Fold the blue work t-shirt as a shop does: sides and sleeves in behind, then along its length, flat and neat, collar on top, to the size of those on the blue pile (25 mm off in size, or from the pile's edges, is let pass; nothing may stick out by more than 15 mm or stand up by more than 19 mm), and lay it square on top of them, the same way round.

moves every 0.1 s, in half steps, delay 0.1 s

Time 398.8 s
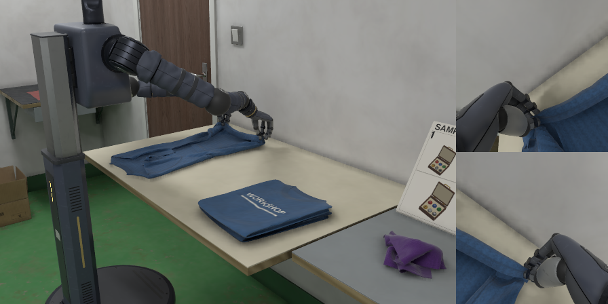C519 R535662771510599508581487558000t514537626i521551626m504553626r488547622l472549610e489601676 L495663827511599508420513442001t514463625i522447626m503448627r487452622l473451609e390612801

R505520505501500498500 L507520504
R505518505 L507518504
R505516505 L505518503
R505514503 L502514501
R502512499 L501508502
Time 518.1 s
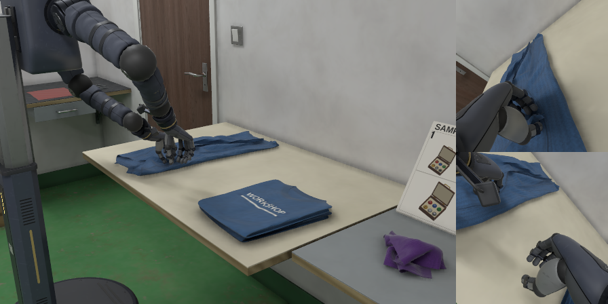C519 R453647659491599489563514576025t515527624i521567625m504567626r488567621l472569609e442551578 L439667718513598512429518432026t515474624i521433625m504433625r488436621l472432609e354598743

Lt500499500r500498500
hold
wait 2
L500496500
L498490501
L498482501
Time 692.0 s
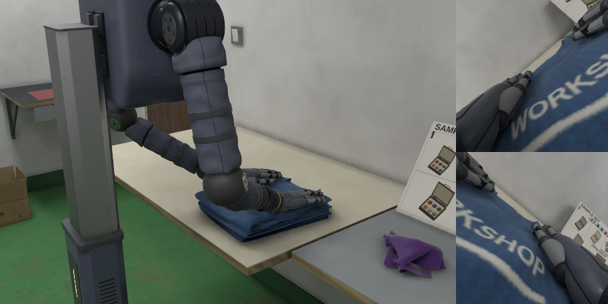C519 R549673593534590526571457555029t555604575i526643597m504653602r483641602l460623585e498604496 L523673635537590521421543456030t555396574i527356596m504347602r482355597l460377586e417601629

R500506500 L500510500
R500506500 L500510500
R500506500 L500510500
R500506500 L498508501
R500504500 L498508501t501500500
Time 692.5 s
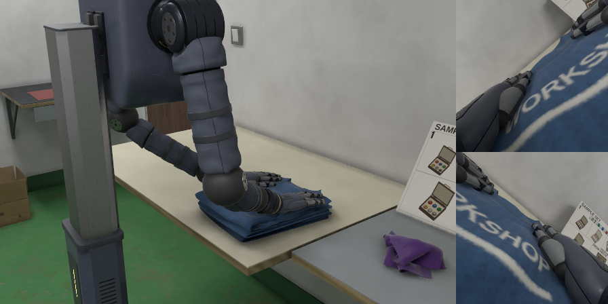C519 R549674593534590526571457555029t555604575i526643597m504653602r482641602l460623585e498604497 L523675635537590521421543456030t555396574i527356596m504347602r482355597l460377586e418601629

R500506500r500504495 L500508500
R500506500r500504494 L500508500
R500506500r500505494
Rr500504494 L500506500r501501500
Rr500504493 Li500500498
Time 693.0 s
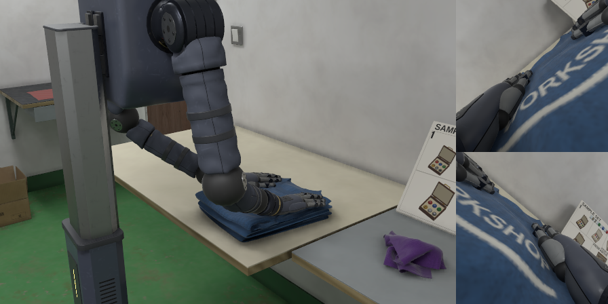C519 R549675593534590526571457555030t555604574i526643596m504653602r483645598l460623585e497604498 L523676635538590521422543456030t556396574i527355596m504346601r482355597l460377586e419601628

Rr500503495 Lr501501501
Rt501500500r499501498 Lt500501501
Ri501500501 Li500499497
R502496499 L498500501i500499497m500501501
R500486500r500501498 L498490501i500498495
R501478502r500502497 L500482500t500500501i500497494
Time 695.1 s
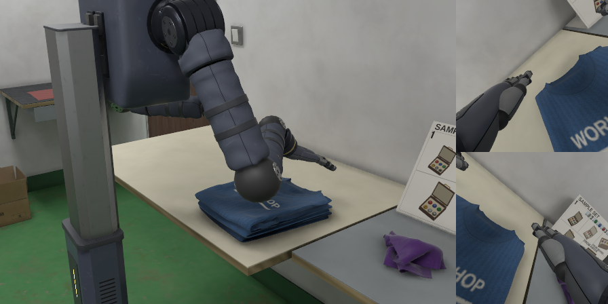C519 R550636582505600504582493557030t555604574i527643597m504653602r483642601l460623585e516596486 L515636637505600504415506447028t555396574i527359600m504347602r482356598l460377586e415589651

R498452484488504516500 L484452502488500516500e516478529
R495452483488504518500 L484454502488498516500
R493452483488502518500 L484454500488498518500
R493454483486502516500 L481454499488500518500
R497468488489502511500 L485466500491500513500
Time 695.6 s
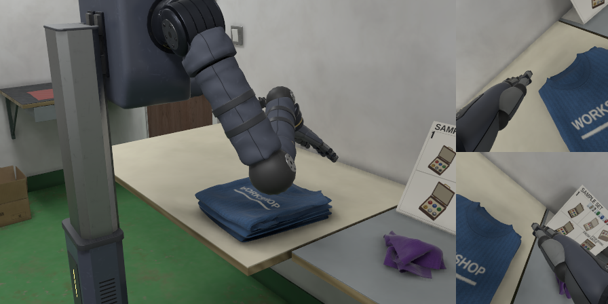C519 R548623577489599493583513554030t555604574i527643597m504653602r483642601l460623585e524593490 L510623637489599492416487447028t555396574i526359600m504347602r482356598l460377586e420584658

R497486497
hold
L500500500
hold
hold
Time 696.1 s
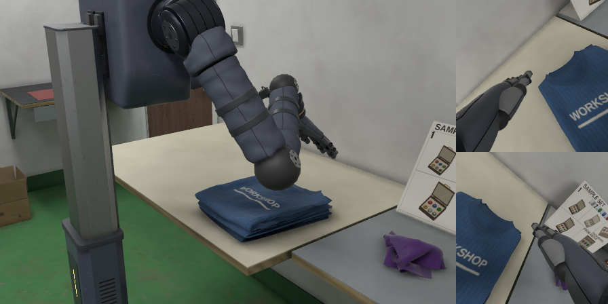C519 R548620576486598489583518553030t555604574i527643597m504653602r483642601l460623585e525593492 L508620637485598490417482447028t555396574i526359600m504347602r482356598l460377586e420584658

hold
L501502502
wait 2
Li500499499
Lt504502501i500501501
Lt520521513i498511510m500507507r501502502
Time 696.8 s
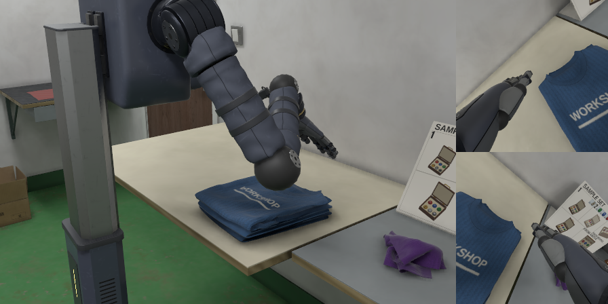C519 R548620576486598489583518553030t555604574i527643597m504653602r483642601l460623585e525593492 L508620637485598490417482447029t556397574i526359600m504347602r482356598l460377586e420584658

Lt521550532i496522518m500520516r502512511l502503504
Lt497579546i495530521m500538521r504519516l505507508
Lt453592540i497522514r504526517l509514513
Lt441572521i498516507m500523508r503525514l509515513
Lt459540505m500513502r502519508
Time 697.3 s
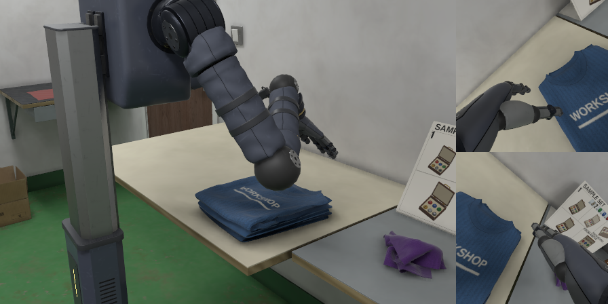C519 R548620576486598489583518553030t555604574i527643597m504653602r483642601l460623585e524593492 L508620637485598490417482447091t537494626i522391623m504386624r486383617l469390598e420584658

Lt484519497
Rr499504496 Lt492507498l502502502
Rt504498501i499498502r499504495 Ll502502501
Rt520479513i497489511m500493507r500499500
Rt521450532i496481517m500480516r502489510l503496505 Ll501500500
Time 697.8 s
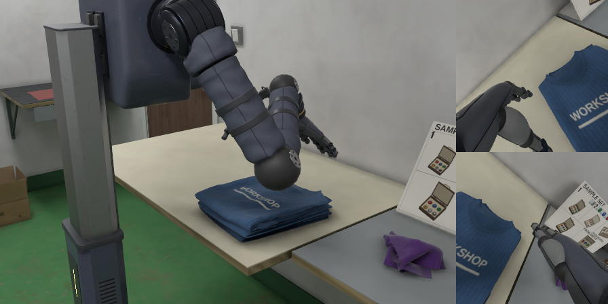C519 R548620576486598489583518553031t561600576i526641600m504652603r482645598l460623585e524593492 L508620637485598490417482447096t516512623i521399626m504393625r487393621l472397603e420584658

Rt498421545i495473521m500462521r503480516l506491510 Lt499500500l500501501
Rt453408540i496473517r504470519l510484515 Ll500501501
Rt442428521m500476508r503473514l509488511 Ll500499500
Rt459459505i499489505m500487503r502482508l505493505
Rt484481497r501492503l503495504
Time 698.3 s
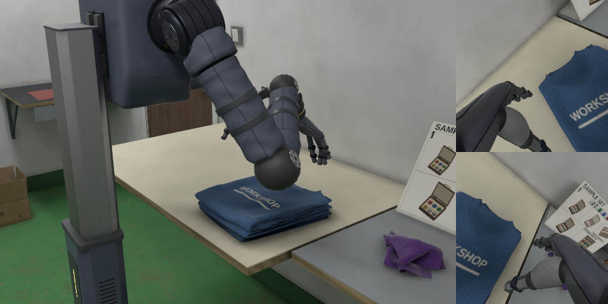C519 R548620576486598489583518553096t524495625i521607624m504611625r487610621l471607600e524593492 L508620637485598490417482447096t515512623i521399626m504393625r487393621l472397603e420584658

Rt491493498
B496500500
B485500500
B470500500
R492496494 L492496494 B457500500
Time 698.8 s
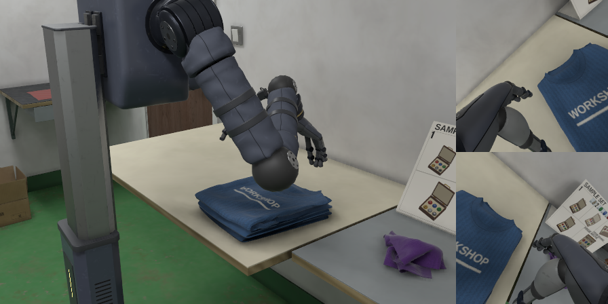C519 R543621574485598489583518553096t515488623i521606624m504607626r487607622l472604602e519593488 L504621635485598489417481447096t515512623i521399626m504393625r487393621l473397603e415584655

R487494491502500499500 B448500500
B443500500
B443500500
B448500500
B457500500
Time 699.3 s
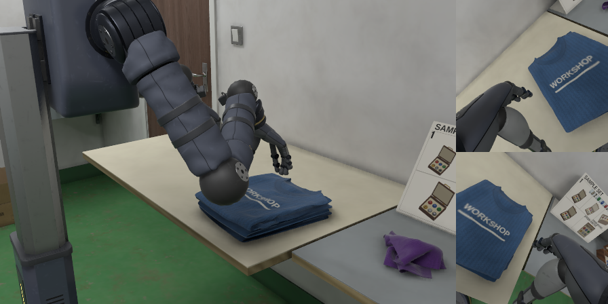C519 R516620557486598490583518553096t515488623i521606624m504607626r487607622l472604602e493593472 L477620618486598490417482447096t515512623i521399626m504394625r487393621l473397603e389584639

R505502503 B469500500
B483500500
hold
hold
hold
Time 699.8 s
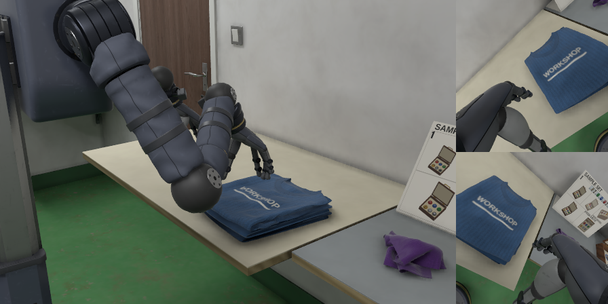C519 R509620552486598490583518553096t515488623i521606624m504607626r487607622l472604602e486593467 L470620613485598490417482447096t515512623i521399626m504394625r487393621l473397603e382584634

hold
hold
hold
hold
hold
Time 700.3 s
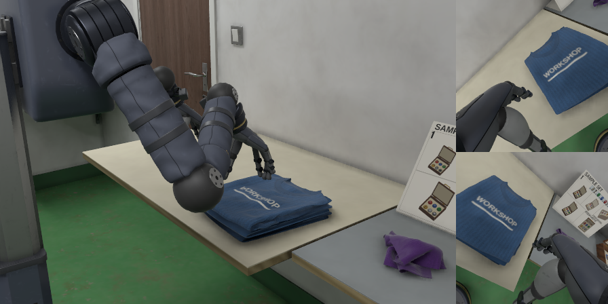C519 R509620552486598490583518553096t515488623i521606624m504607626r487607622l472604602e486593468 L470620613485598490417482447096t515512623i521399626m504394625r487393621l473397603e382584634

hold
hold
hold
hold
hold
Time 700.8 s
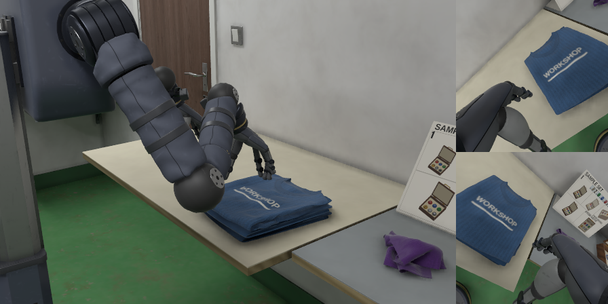C519 R509620552485598490583518553096t515488623i521606624m504607626r487607622l472604602e486593468 L470620613485598490417482447096t515512623i521399626m504394625r487393621l473397603e382584634

hold
hold
hold
hold
hold
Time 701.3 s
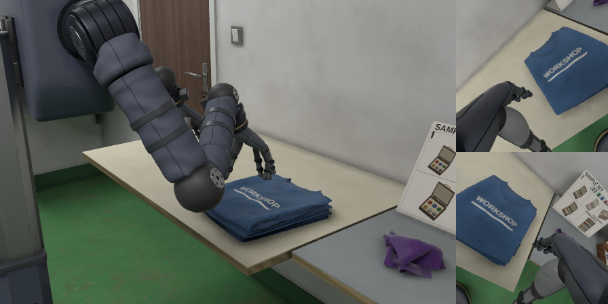C519 R509620552485598490583518553096t515488623i521606624m504607626r487607622l472604602e486593468 L470621613485598490417482447096t515512623i521399626m504394625r487393621l473397603e382584634

hold
hold
hold
hold
hold
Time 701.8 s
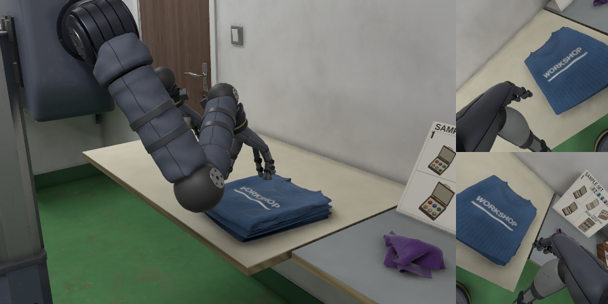C519 R509620552485598490583518553096t515488623i521606624m504607626r487607622l472604602e486593468 L470621613485598490417482447096t515512623i521399626m504394625r487393621l473397603e382584634

done
